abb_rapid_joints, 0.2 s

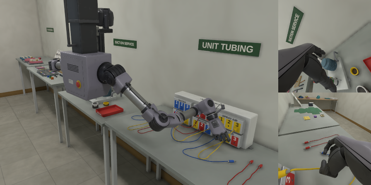R joints 15 45 76 4 -94 136, 432 -723 106, 41 -28 -87, -73 -67 -13, 8, tips 16 30 109, 22 63 110, 5 43 75, -11 40 66, -27 38 59. L joints -2 81 132 36 -77 46, 470 483 299, 9 34 -94, -98 -12 -14, 96, tips 15 12 123, 26 -105 124, 5 -106 125, -16 -106 122, -40 -102 103. Torso joints 460. Base. Camera -694 -1105 730, 69 66 -31, 69 -72 1
T_ROB_R: MoveAbsJ [14.8,45.5,76.2,4.4,-94.2,136.1], vmax, fine, tool0;
T_ROB_R: g_MoveTo 8.3;
T_ROB_R: Set_thumb [15.7,29.7,108.6];
T_ROB_R: Set_index [22.3,62.8,109.9];
T_ROB_R: Set_middle [5.0,43.2,74.5];
T_ROB_R: Set_ring [-11.3,40.1,65.9];
T_ROB_R: Set_little [-27.1,37.7,59.2];
T_ROB_L: MoveAbsJ [-1.9,80.7,131.5,36.4,-77.2,46.4], vmax, fine, tool0;
T_ROB_L: g_MoveTo 96.0;
T_ROB_L: Set_thumb [15.0,12.0,123.1];
T_ROB_L: Set_index [25.9,-105.4,124.4];
T_ROB_L: Set_middle [5.0,-106.2,125.3];
T_ROB_L: Set_ring [-16.1,-106.3,121.7];
T_ROB_L: Set_little [-39.7,-102.0,103.2];
Set_torso [460.3];
Set_base [0.0,0.0,0.0];

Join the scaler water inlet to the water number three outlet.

T_ROB_R: MoveAbsJ [15.7,45.4,67.1,4.5,-89.9,135.3], vmax, fine, tool0;
T_ROB_R: g_MoveTo 8.2;
T_ROB_R: Set_thumb [15.5,29.2,108.1];
T_ROB_R: Set_index [22.4,62.7,109.9];
T_ROB_R: Set_middle [5.0,43.2,74.4];
T_ROB_R: Set_ring [-11.3,40.1,65.7];
T_ROB_R: Set_little [-27.4,37.6,59.3];
T_ROB_L: MoveAbsJ [-2.0,80.9,131.5,36.4,-77.2,46.5], vmax, fine, tool0;
